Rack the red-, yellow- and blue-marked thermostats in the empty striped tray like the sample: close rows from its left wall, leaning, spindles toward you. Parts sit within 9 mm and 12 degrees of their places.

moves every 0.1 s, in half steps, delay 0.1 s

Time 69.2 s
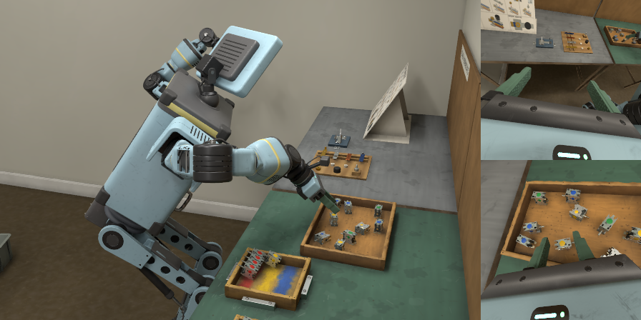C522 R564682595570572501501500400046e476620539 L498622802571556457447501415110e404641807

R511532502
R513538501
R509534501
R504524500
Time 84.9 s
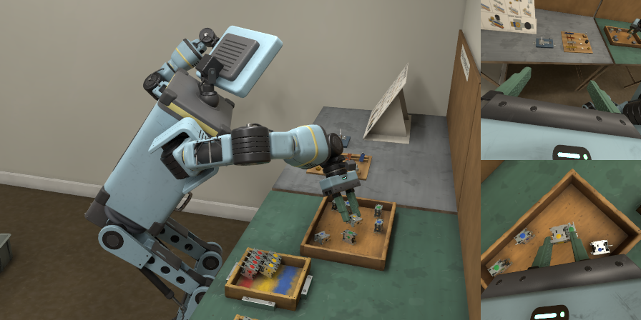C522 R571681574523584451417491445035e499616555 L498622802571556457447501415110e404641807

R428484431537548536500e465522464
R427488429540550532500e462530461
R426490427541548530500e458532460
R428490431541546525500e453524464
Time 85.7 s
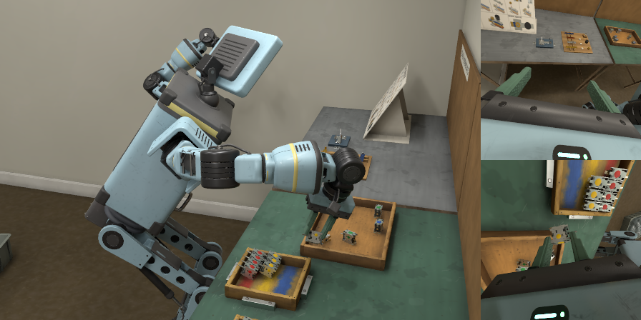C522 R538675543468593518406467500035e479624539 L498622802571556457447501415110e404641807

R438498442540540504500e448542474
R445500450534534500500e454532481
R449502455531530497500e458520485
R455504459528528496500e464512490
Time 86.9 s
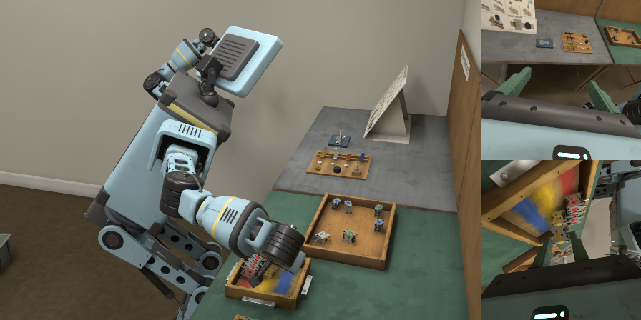C522 R513677520497565576413461530035e457637531 L498622802571556457447501415110e404641807

hold
R495514504501500502500e494502500
R490528508501498502500e490508497
R486536509e482508498
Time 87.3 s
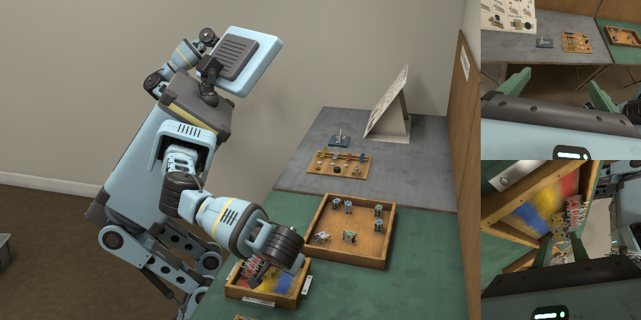C522 R512679521496565576413460530035e457637531 L498622802571556457447501415110e404641807

R486538507e484504497
R488532509e489492500
R490526508e494482502
R493518505498500501500
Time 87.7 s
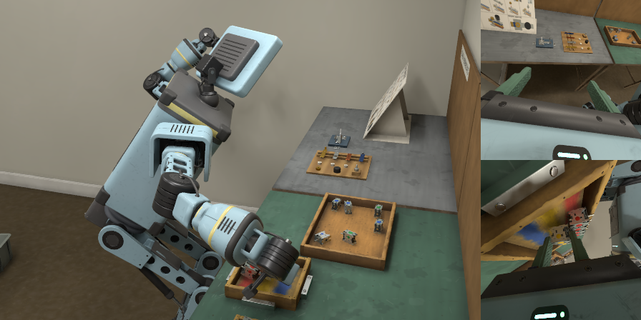C522 R509687523496565576413460529035e454636531 L498622802571556457447501415110e404641807

R497510503498500501510
R499502503500500500506
hold
hold
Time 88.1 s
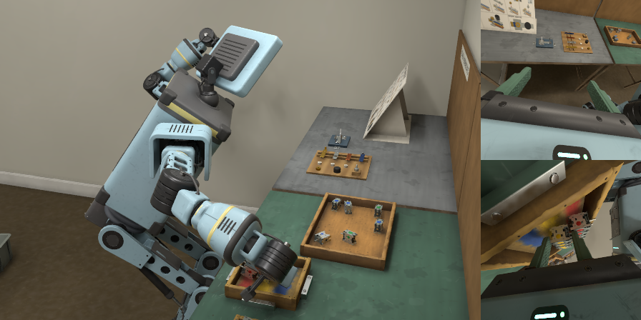C522 R508689524496565576413460529041e453635531 L498622802571556457447501415110e404641807

R502498499
R508482497
R518466498497500499500e514484503
R534464511492494495500e524466506
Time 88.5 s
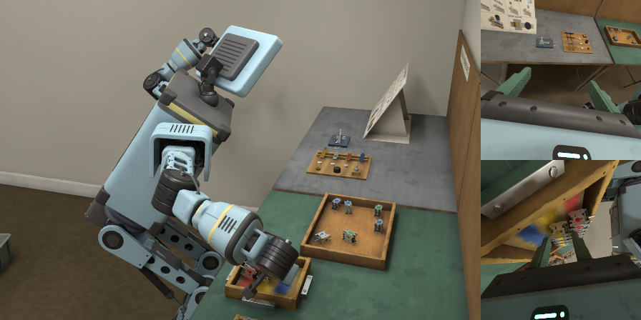C522 R509686523496565576413460530041e454636531 L498622802571556457447501415110e404641807

R552470530486488490500e522464509
R573476548478482480500e524454513
R586480560469474473505e525450516
R588484566465468468500
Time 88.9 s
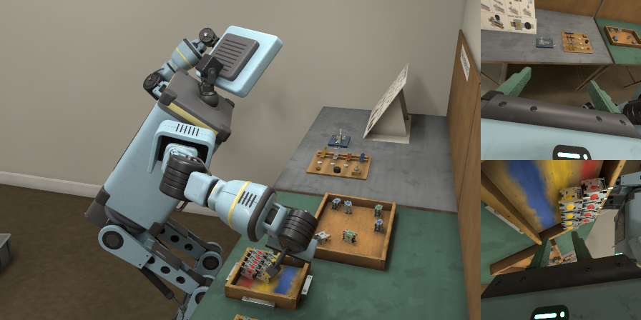C522 R523680531495576565406474524041e459627533 L498622802571556457447501415110e404641807

R588488566464464466500
R585492564462460465500
R583494563459458464500
R580496560459456464500
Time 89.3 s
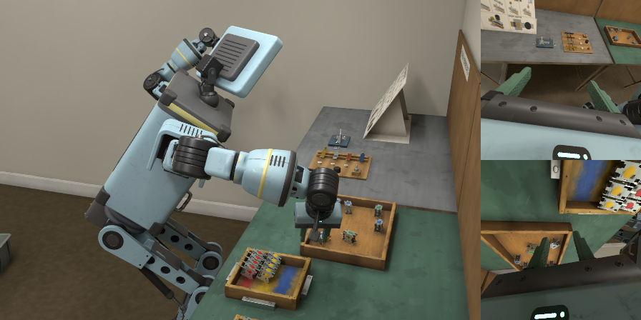C522 R542678546500591540400501498046e466616538 L498622802571556457447501415110e404641807

R577496559457454465500
R577498559456452467500
R580498560455450470500
R580500562455452472500
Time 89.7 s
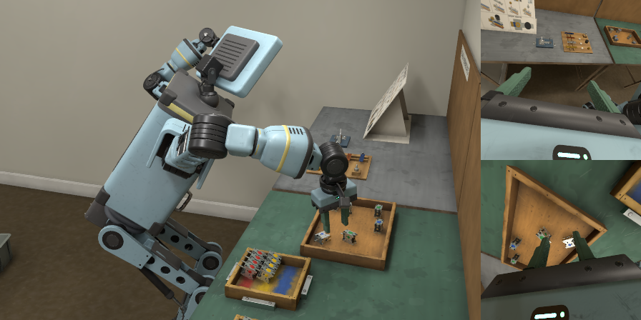C522 R559677559515598512411518458046e475606546 L498622802571556457447501415110e404641807

R580502562456454474500e557474550
R585504563455454476500e563496543
R587506562458456479500e568512539
R582510561461460482500e568524535
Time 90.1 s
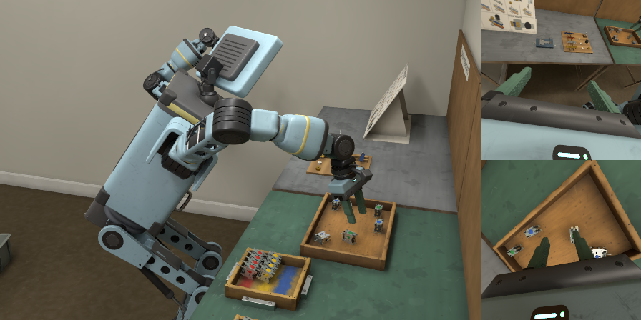C522 R577678573532594488436512425046e488600557 L498622802571556457447501415110e404641807

R576512555469466484500e562532528
R554512538479480489500e544532516
R532510518489490493500e527528505
R515508505496496495500e511522494
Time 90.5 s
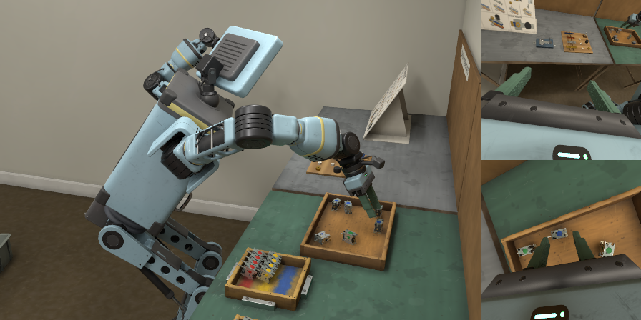C522 R592681585545587477455500411046e502607564 L498622802571556457447501415110e404641807

R504506499e503516490
R501502497500500500500e500506496
Re502502499
hold
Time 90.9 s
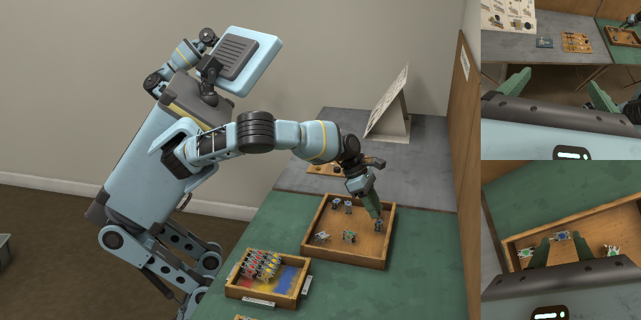C522 R593682584545586477455500411046e503609563 L498622802571556457447501415110e404641807

hold
hold
R502516499e504516494
R504534499497500499500e510534488
R507540495e512540487
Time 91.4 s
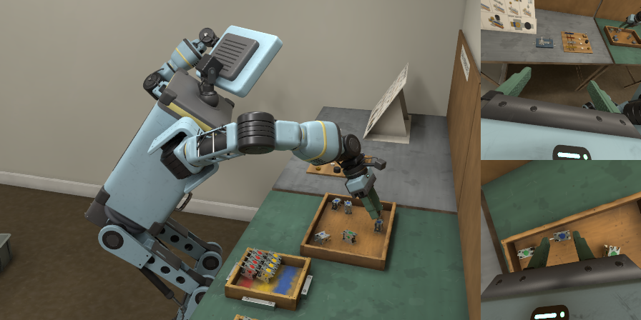C522 R593683585545586477455500411046e503611562 L498622802571556457447501415110e404641807

R507532495e509534488
R503522497e506522493
R502510499500500500483
hold
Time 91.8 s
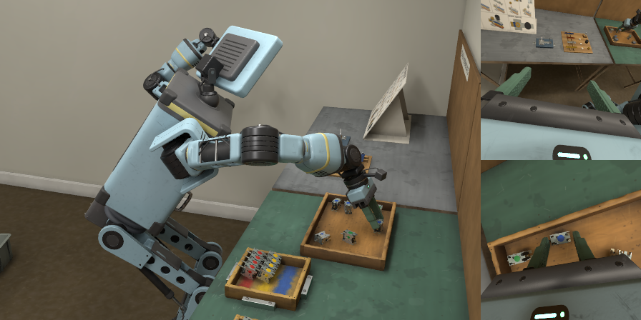C522 R594690584546586476455499411046e506618560 L498622802571556457447501415110e404641807

hold
hold
R500496500
R500478500
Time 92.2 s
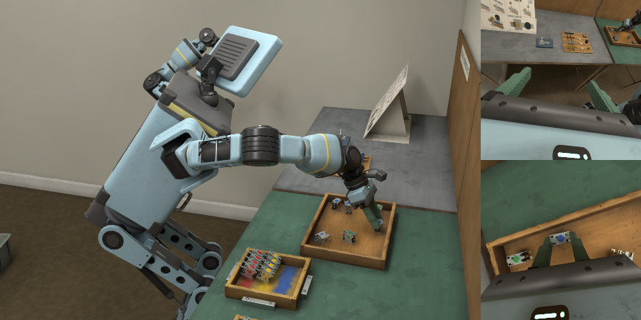C522 R594691584546586476455499411035e506618560 L498622802571556457447501415110e404641807

R497458499502498499490
R486454490504490499500
R471462479504478499500
R451468460508464497500
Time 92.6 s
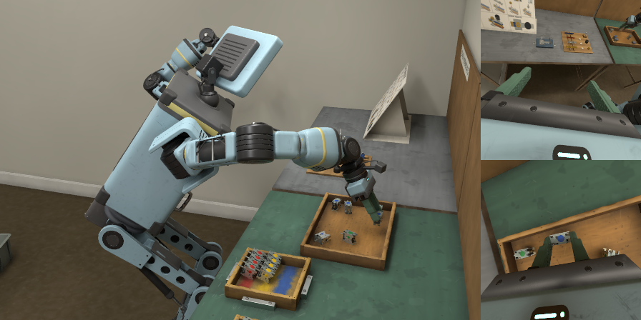C522 R591682582548586482463501407035e499615555 L498622802571556457447501415110e404641807

R436472447511450496500
R427478441514444497500
R425482440513442500500
R427488441511442502500
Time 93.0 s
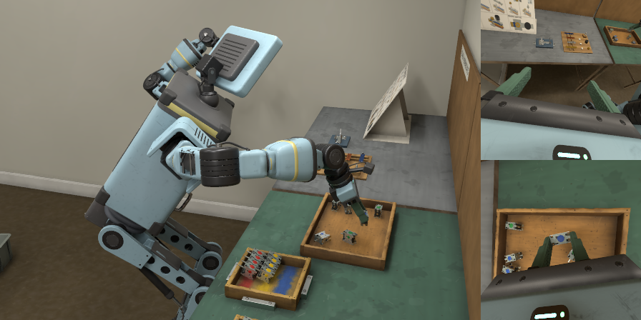C522 R578677571552585507497510401035e481623540 L498622802571556457447501415110e404641807

R427490440511442502500
R422492439512440504500
R420492438513438506500
R420494438512436509500
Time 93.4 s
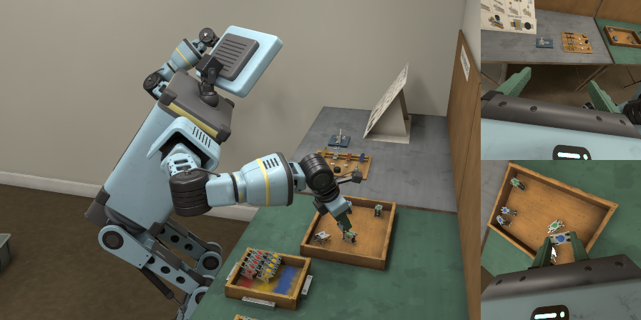C522 R561675558540584536540519410035e463636532 L498622802571556457447501415110e404641807

R417496437512436509500
R417500437510436511500
R417504437507438512500
R424506443505442513500e525492506
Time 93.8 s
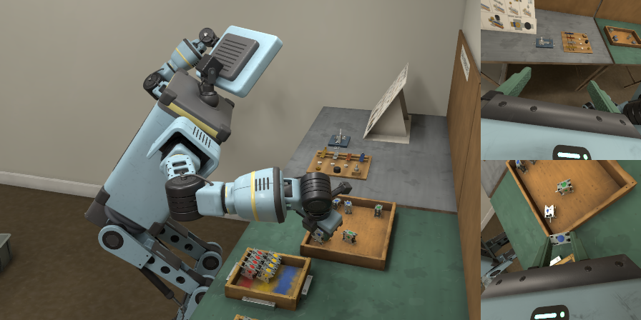C522 R542674544512582556575530441035e461639531 L498622802571556457447501415110e404641807

R431510453504450511500
R450514467502464510500
R472512481500480506500
R486508492500490504500
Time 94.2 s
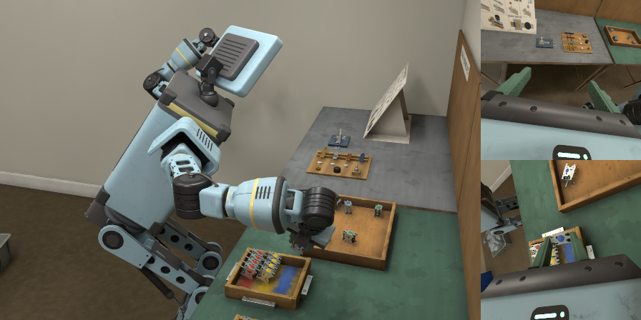C522 R530676535488580559587537468035e464638532 L498622802571556457447501415110e404641807

R495506498
R498504501498500501500
R500500500
hold
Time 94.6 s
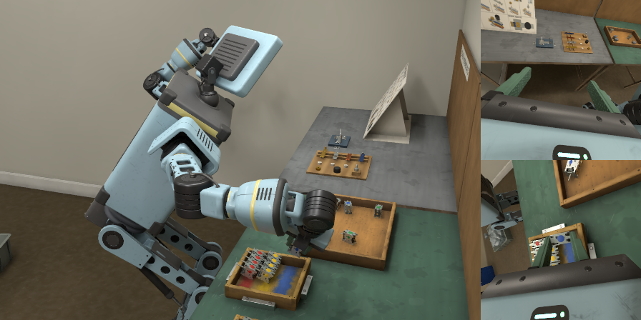C522 R528677534486580559588538470035e465638532 L498622802571556457447501415110e404641807

hold
R500500500
hold
R500502500
R496512501
R492524503502500499500
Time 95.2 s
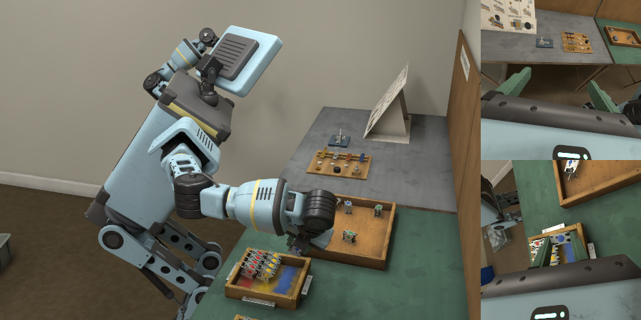C522 R528678534486580559588538470035e465638532 L498622802571556457447501415110e404641807

R489532504
R487536505
R488536507
R490530508
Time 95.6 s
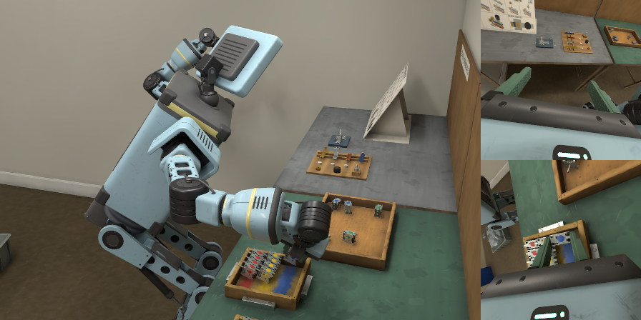C522 R526685535486579559588538470035e462641531 L498622802571556457447501415110e404641807

R494520507
R497510503500500500510
R499504503500500500506
hold
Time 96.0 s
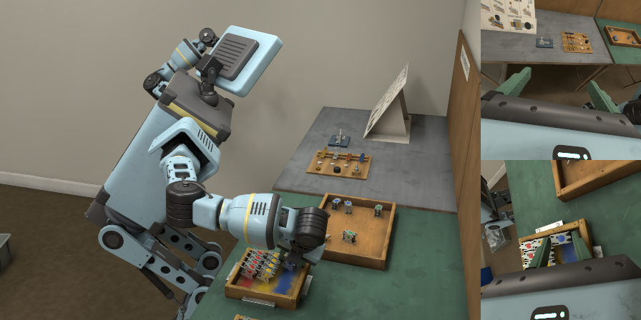C522 R524689536486579559588538470045e460643530 L498622802571556457447501415110e404641807

R506484498
R515464494
R524456506500506500500
R530458523501512497500
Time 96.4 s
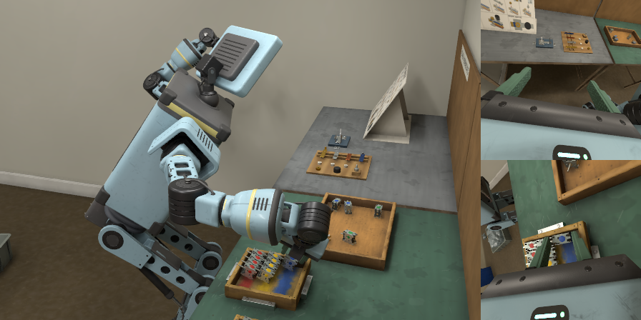C522 R527684536486579559587538470041e461641531 L498622802571556457447501415110e404641807

R541464549499524492500
R553470574498538488505
R561478591497544486500
R564484598497546486500
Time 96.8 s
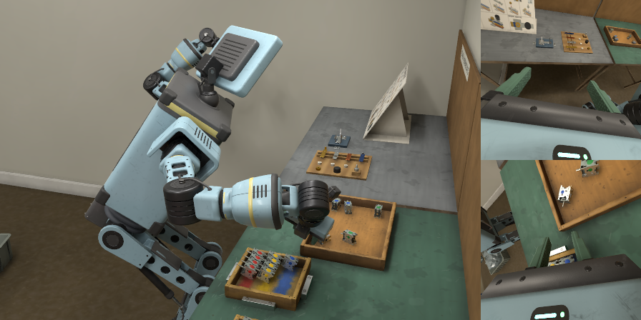C522 R537677549505581559581531450046e459641531 L498622802571556457447501415110e404641807

R564488600497548486500
R564492600494550485500
R563496601493550486500
R563498601493548486500
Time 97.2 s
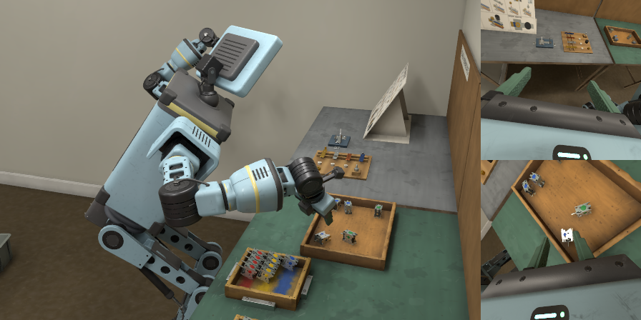C522 R551675571533581548561521423046e457642530 L498622802571556457447501415110e404641807

R559502598491546488500e549462512
R555504591492544490500
R553506587492542490500
R553508585491540493500
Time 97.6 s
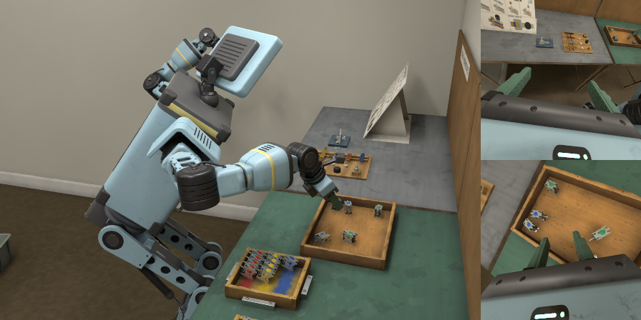C522 R565675593555580525529510405046e472629535 L498622802571556457447501415110e404641807

R553514585489540493500e606434561
R551518579489538493500e610454573
R545522569492534495500e602474573
R529518545495522498500e569492554
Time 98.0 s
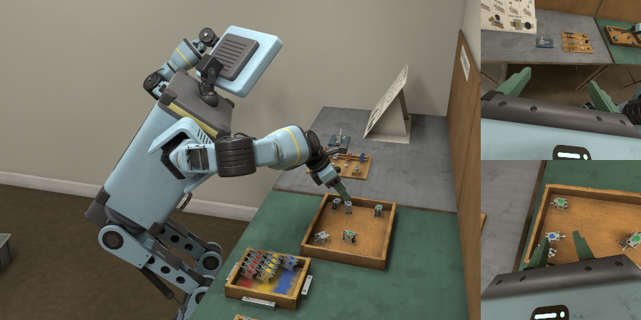C522 R575678609562579504505502400046e490619546 L498622802571556457447501415110e404641807

R515516522497512499500e536500529
R507512508e516500513
hold
R500502500
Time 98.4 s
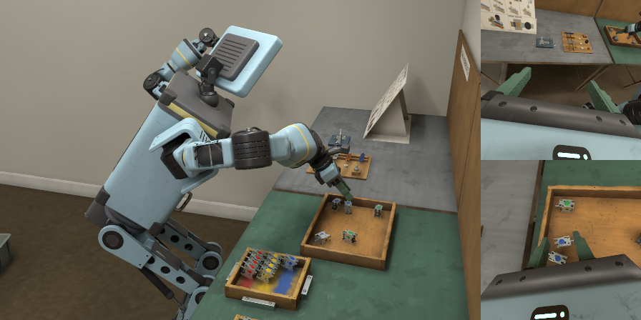C522 R578682614562578498497500400046e500618555 L498622802571556457447501415110e404641807

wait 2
R504516500500502500500
R510532503
R510536503
R506528500
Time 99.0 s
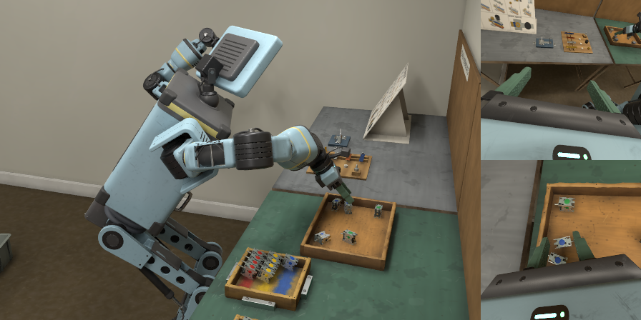C522 R579685614562578497496500400046e502619555 L498622802571556457447501415110e404641807

R504518499
R502510499500500500483
hold
hold
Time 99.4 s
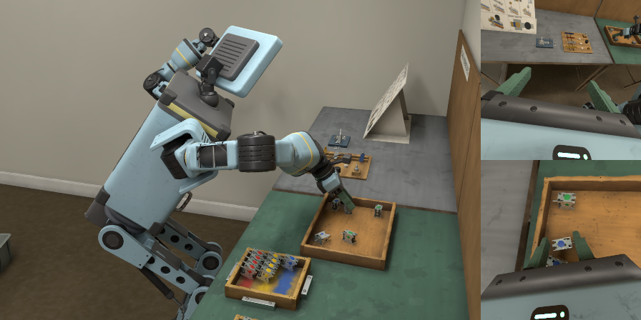C522 R580690614563578497496500400042e503621556 L498622802571556457447501415110e404641807

hold
R500496500
R500478500
R499456498500502500490
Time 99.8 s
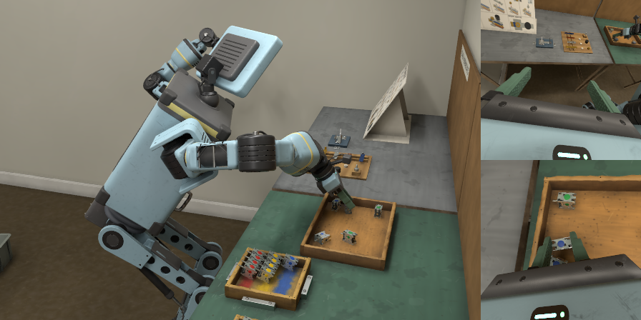C522 R580689614562578497496500400035e503621556 L498622802571556457447501415110e404641807

R492454484498508501500
R481464466496520500500
R465472440492536501500
R453476417489550504500
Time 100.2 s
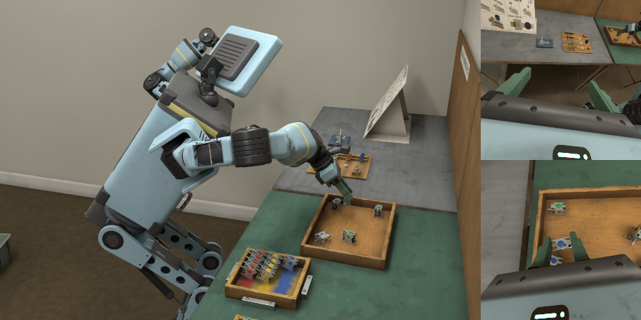C522 R577680609562578489485498401035e500617555 L498622802571556457447501415110e404641807

R447480407489556504500e476490486
R443482404488558507500e478494487
R443488402488560509500
R443490402488560509500
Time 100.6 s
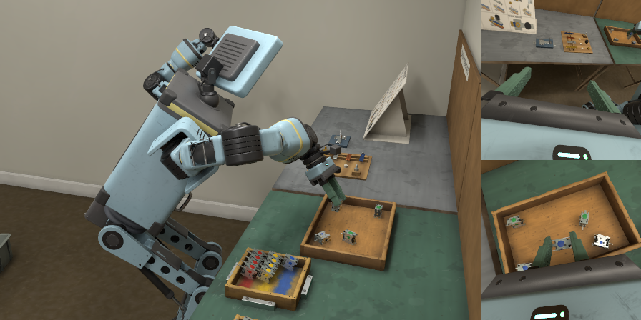C522 R565675588547578458446488417035e494614552 L498622802571556457447501415110e404641807

R443492404491560510500
R443494402491560510500
R443496402491560512500
R443496404494560513500e479484495
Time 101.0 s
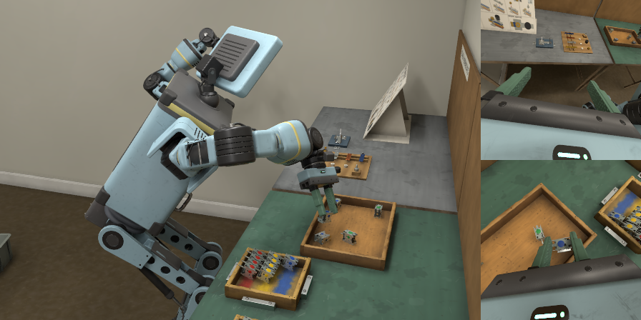C522 R553674567518576438416479449035e489613549 L498622802571556457447501415110e404641807

R441498404495558515500e479466506
R441498404497558514500e480464509
R441502404499560513500e482476504
R442504406499558513500e488486502
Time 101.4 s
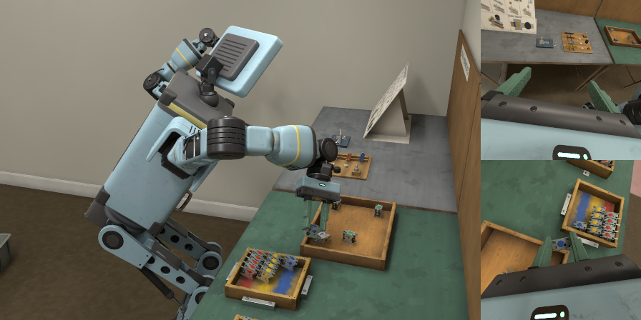C522 R540673546482574436405469491035e484608549 L498622802571556457447501415110e404641807

R446508416500552513500e495490504
R452510428502544510500e499494503
R468510452500530506500
R481510473500516504500
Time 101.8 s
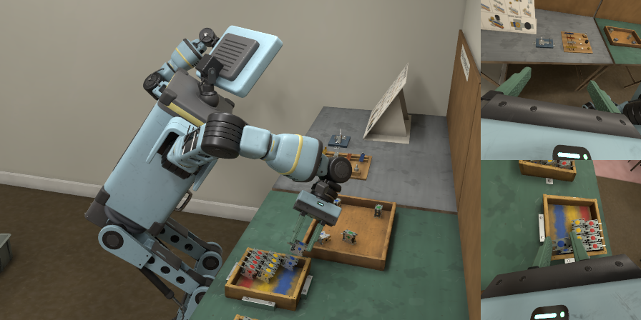C522 R528675528453572448412461525035e483606549 L498622802571556457447501415110e404641807

R490508489499508503500
R495506498
hold
hold
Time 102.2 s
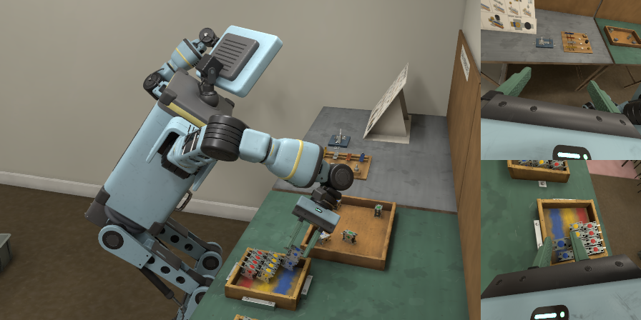C522 R526677526450571451414460530035e483607548 L498622802571556457447501415110e404641807

hold
R496514500
R489528498500498500500
R485536501
R485536506
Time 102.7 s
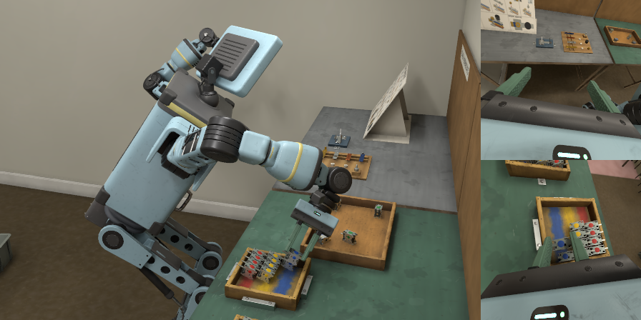C522 R525680526450571450413460530035e482609547 L498622802571556457447501415110e404641807

R488534507
R490526508
R494516507
R498510505500500500510
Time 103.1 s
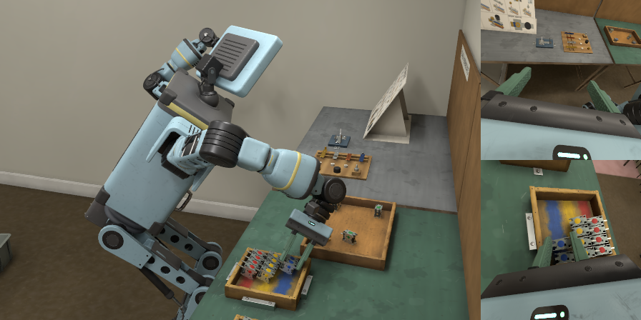C522 R522687527450571450413460529035e482611546 L498622802571556457447501415110e404641807

R499504503500500500506
hold
R500502500
R502498499
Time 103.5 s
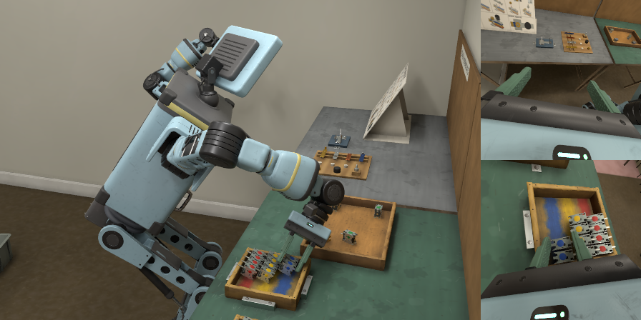C522 R522688528450571450413460529041e482611546 L498622802571556457447501415110e404641807

R508484499
R516470503501498497500
R526468525502490495500
R534470551502478493500
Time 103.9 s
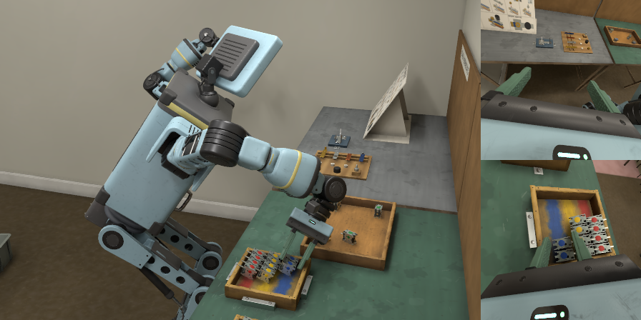C522 R524684529452572450412461528041e483609548 L498622802571556457447501415110e404641807

R544476578505468490500
R551480598508462486505
R552484607510458486500e513478525
R550488607510458486500e518482525
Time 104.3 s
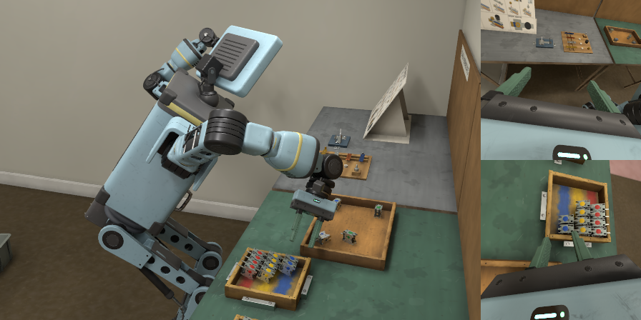C522 R533679544469577444406467507046e485604552 L498622802571556457447501415110e404641807

R551492609512458487500e523492521
R553494610515458488500e527504516
R551496609515458488500e531518508
R551498609516458490500e533514514
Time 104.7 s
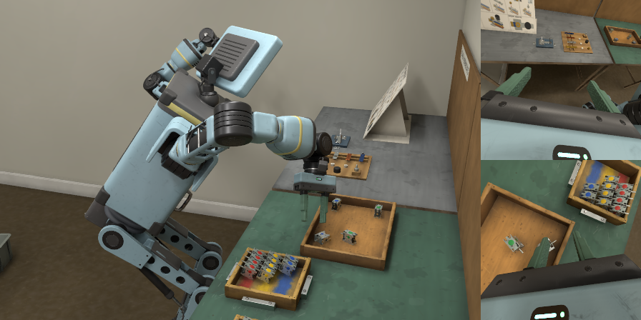C522 R545677569495583445406477473046e489602557 L498622802571556457447501415110e404641807

R551500609516456492500e538520516
R551502609516456492500e539520520
R551504609517458494500e544526520
R550506607518458496500e545528524
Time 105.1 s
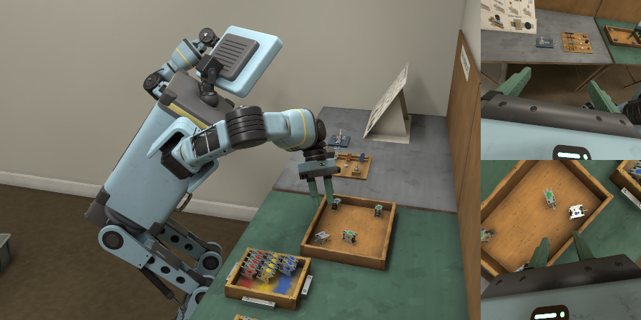C522 R556677593518589457420488442046e498605561 L498622802571556457447501415110e404641807

R547512600516460496500e544534522
R542514585514466497500e541538519
R529516555510478498500
R517514530506488500500
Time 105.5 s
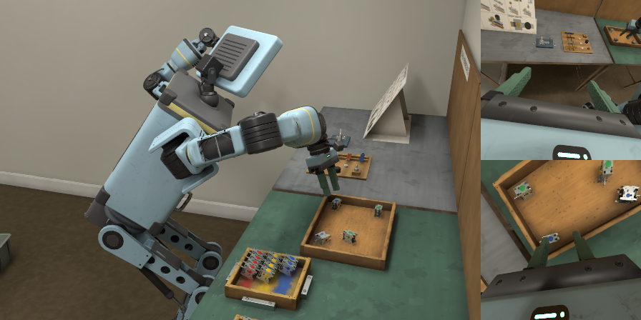C522 R566679615530592474440497420046e508612566 L498622802571556457447501415110e404641807

R509510512504494500500
R503506503
hold
hold
